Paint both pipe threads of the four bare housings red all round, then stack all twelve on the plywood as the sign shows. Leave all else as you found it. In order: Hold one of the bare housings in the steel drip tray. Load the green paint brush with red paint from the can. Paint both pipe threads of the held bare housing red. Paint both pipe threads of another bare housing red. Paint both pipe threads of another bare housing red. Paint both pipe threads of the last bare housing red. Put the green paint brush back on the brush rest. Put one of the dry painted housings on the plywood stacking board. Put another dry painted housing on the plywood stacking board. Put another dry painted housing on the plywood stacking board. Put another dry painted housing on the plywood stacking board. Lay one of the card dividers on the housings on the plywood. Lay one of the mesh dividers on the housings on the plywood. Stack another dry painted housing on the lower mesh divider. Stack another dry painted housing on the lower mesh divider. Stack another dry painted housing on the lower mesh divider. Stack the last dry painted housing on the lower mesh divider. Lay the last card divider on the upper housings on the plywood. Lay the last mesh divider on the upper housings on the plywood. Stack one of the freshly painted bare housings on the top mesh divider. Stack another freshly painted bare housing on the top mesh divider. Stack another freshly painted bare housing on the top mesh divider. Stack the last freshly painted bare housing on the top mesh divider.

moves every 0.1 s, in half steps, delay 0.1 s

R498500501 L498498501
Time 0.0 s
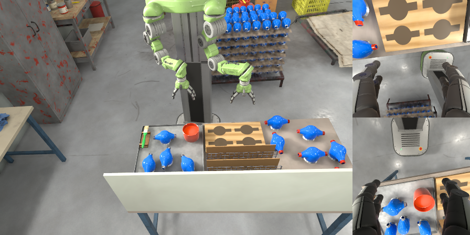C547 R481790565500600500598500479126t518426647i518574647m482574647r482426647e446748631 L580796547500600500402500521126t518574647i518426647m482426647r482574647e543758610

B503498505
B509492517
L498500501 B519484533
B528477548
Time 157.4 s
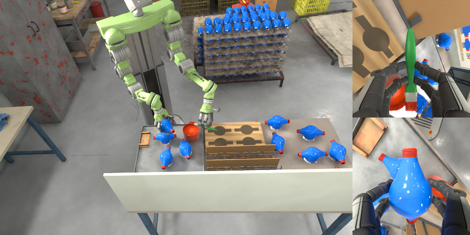C547 R443809509514599500582489555069t519457646i518542646m482542646r482456646e398774572 L512805504480581445446444437012t518512646i518484646m482489646r482510645e489759608

R449500410500534507500i505448479m505448480r505554479e508482444
R449502410500534507500i505448479m505448480r505554479e504480442
R449506410500534507500i505448479m505448480r505554480
R451508412499534506500i505448479m505448480r505554480
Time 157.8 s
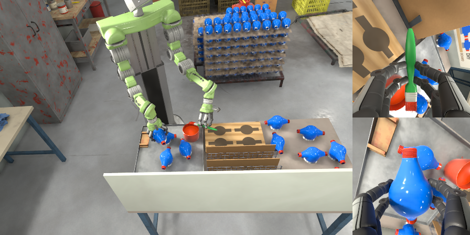C547 R432810490508600499594493533069t519457646i518542646m482542646r482456646e399770559 L512805504481581445446444437012t518512646i518484646m482489646r482510645e488759608

R452512413499534506500i505448479m505448480r505554479
R453514415500534507500i505448479m505448480r505554479
R454522417500534507500i505448479m505448480r505554479
R455530421502534506500i505448479m505448480r505554480
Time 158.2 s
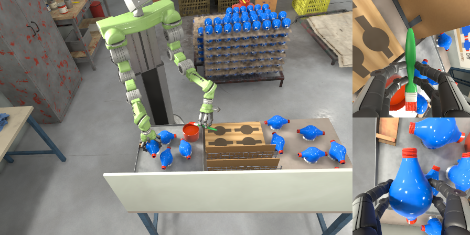C547 R423814473504600499599496512069t519457646i518542646m482542646r482456646e399766545 L512805504481581445446444437012t518512646i518484646m482489646r482510645e488759608

R463536435501530504500i505448479m505448480r505554480
R475536454500522503500i505448479m505448480r505554480
R486534475500514503500i505448479m505448480r505554479
R493528490i505448479m506448480r505554479
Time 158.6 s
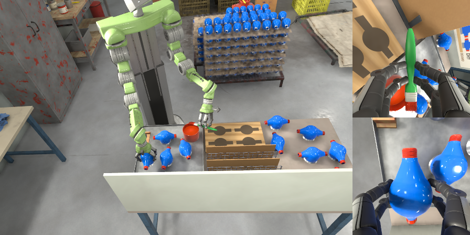C547 R416824460500600501600500492069t519457646i518542646m482542646r482457646e398763536 L512805504481581445446444437012t518512646i518484646m482489646r482510645e488759608

R499516498i505448479m506448480r505554480
Ri505448479m506448480r506554480
Ri506448479m506448480r506554480
Ri506448479m506448480r506554479
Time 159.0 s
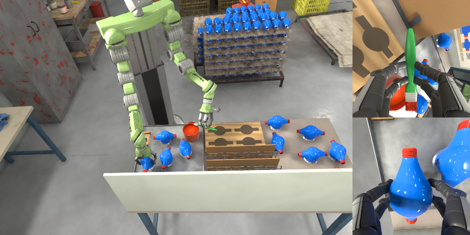C547 R415827460500600501600500491069t519457646i518542646m482542646r482456646e398763535 L512805504481581445446444437012t518512646i518484646m482489646r482510645e488759608

Ri506448479m506448480r506554479
Ri506448479m506448480r506554480
R500494503i506448479m506448480r506554480
Ri506448479m506448480r506554480
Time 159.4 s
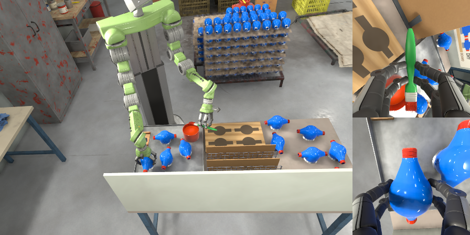C547 R415827460500600500600500491069t519457646i518542646m482542646r482457646e398763535 L512805504481581445446444437012t518512646i518484646m482489646r482510645e488759608

Ri506448479m506448480r506554479
Ri506448479m506448480r506554479 L501498504
Ri506448479m506448480r506554480
Ri506448479m506448480r506554480 L501498504
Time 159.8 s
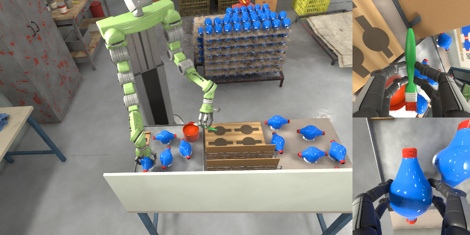C547 R415827460500600500600500491069t519457646i518542646m482542646r482457646e398763535 L512805504481581445446444437012t518512646i518484646m482489646r482510645e488759608

Ri506448479m506448480r506554480
Ri506448479m506448480r506554479
R501496504i506448479m506448480r506554479
R501508504i506448479m506448480r506554480
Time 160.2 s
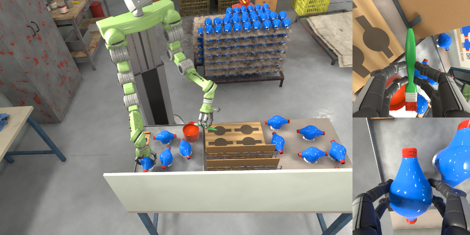C547 R415827460500600500600500491069t519457646i518542646m482542646r482457646e398763535 L512805504481581445446444437012t518512646i518484646m482489646r482510645e488759608

R504520505498500501500i506448479m506448480r506554480
R504530505i506448479m506448480r506554480
R501534504i506448479m506448480r506554479
R500528503i506448479m506448480r506554479
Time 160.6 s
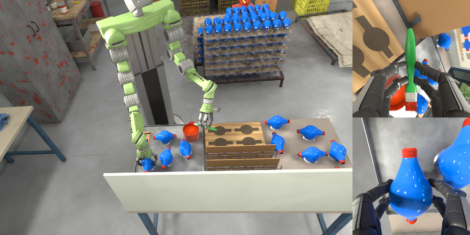C547 R416834460499600500600501491069t519457646i518542646m482542646r482457646e398765535 L512805504481581445446444437012t518512646i518484646m482489646r482510645e488759608

R500516503i506448479m506448480r506554480
R500504503i506448479m506448480r506554480
R501498504i506448479m506448480r506554480
Ri506448479m506448480r506554479
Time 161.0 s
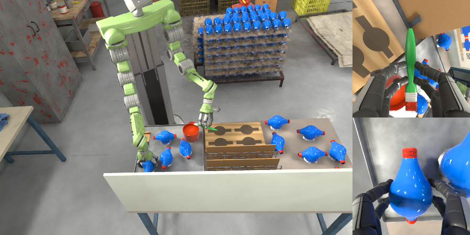C547 R416837460500600500600500491069t519457646i518542646m482542646r482456646e398765535 L512805504481581445446444437012t518512646i518484646m482489646r482510645e488759608

Ri506448479m506448480r506554479
R500498503t499525495i503461489m503461490r503541490
R500496503t499507499i501488499m501488499r501513499
R498492504t500499500i500501500m500501500r500499500
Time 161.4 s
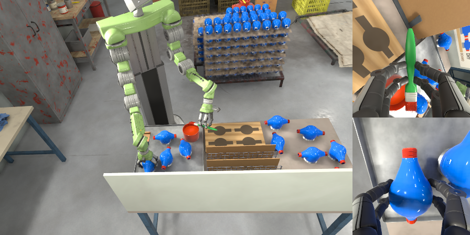C547 R416837460500600500600500491070t519456646i518542646m482542646r482456646e398765535 L512805505481581445446444437012t518512646i518484646m482489646r482510645e488759608

R498486504t500499500i500501500m500501500r500499500
R500478503t500499500i500501500m500501500r500499500 L503496500
R498468504t500498500i500501500m500501500r500499500 L512486496
R493458510500502500500t500495500i500506500m500507500r500495500 L522478489
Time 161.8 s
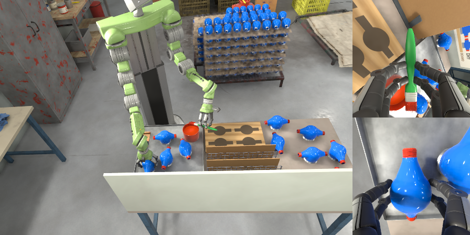C547 R416833460500600500600500491075t519453646i518545647m482545647r482453646e398765536 L513804504481581445446444437012t518512646i518484646m482489646r482510645e489758607

R479442516500506500500t500489500i500512500m500513500r500489500 L520474487500502500500
R465430527500510500500t500486500i500516500m500516500r500485500 L508476487503506500500
R448422537500512500500t500487500i500515500m500514500r500487500 L481480492508512497500
R438424547503516500500i500509500r500492500 L453486498511520494500
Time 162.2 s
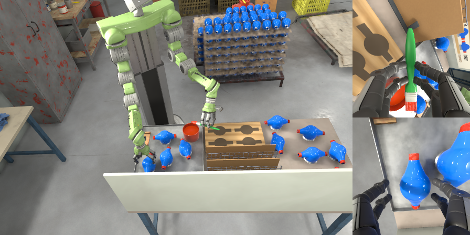C547 R411822463500600498599500486100t519441646i518557647m482558647r482442647e394767541 L515800501479582447444445438012t518512646i518484646m482489646r482510645e492754602

R429430552503518500500t500497500 L421496505514526492500
R424438555503518500500 L399502509516530491500
R420446556503518500500 L390510513516530491500
R418452557503518500500e482490519 L391512515514528489500e463502491
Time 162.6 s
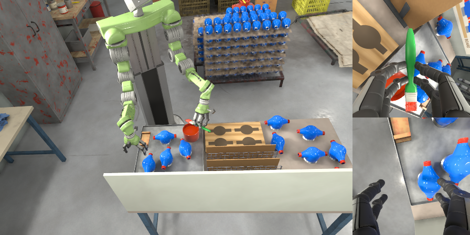C547 R396808474500600499597499474112t519436646i518564647m482564647r482436647e388767550 L498800502475588460430455445012t518512646i518484646m482489646r482510645e486752600

R415458560501518502500 L392516517513528490500
R414466563501520502500 L392516517513526490500
R413480564503520500500 L392518519511526492500
R416494561503520500500 L392520519510526490500
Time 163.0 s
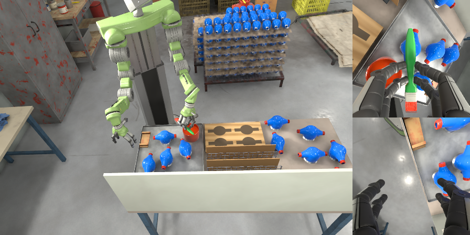C547 R376799487500600498591499459112t519436646i518564647m482564647r482436647e381766560 L472804506476594474415467458012t518512646i518484646m482489646r482510645e477753599

R429516552503518500500 L393522518510526490500
R446530538501514502500 L393522518509524488500
R470538523502508503500 L393524518509524488500
R487534512501504502500 L395526520509524488500
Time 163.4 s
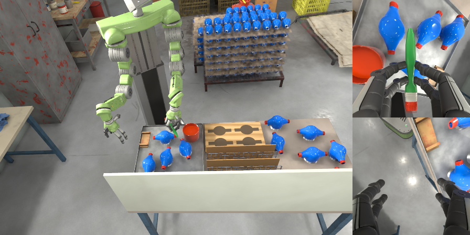C547 R365803495500600499587499451112t519436646i518564647m482564647r482436647e379770567 L453808509480597483408476470012t518512646i518484646m482489646r482510645e469752596

R496520505 L397528520507524490500
L396530521506524488500
Re500498497 L396530521506526488500e446504478
L396534521505526486500
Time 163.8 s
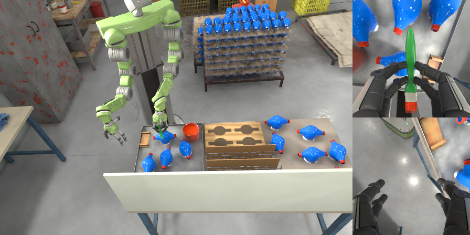C547 R364807496500600499587500450112t519436646i518564647m482564647r482436647e379772567 L428816514488599493401488489012t518512646i518484646m482489646r482510645e458752593

L397540520505524486500
L405542520503524488500
L422542516502522489500
L440540513501518492500
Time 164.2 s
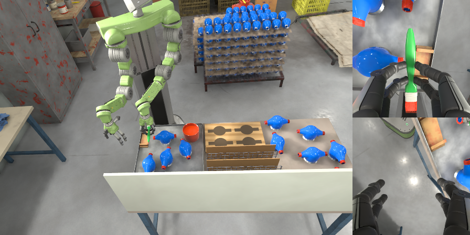C547 R364807496500600499587500450112t519436646i518564647m482564647r482436647e379771567 L410824517497600497400497504012t518512646i518484646m482489646r482510645e445751587

L464536509501510494500
L482528506
L494516505
hold
